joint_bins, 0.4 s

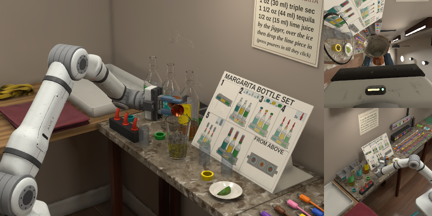R joints -43 42 90 -88 95 -143, 634 232 213, 62 -79 4, 3 7 100, 30. Torso joints 398. Base. Camera 23 -1228 865, 33 86 -38, 93 -36 0

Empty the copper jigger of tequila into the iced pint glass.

128 129 127 127 130 126 66 128 128 128 128
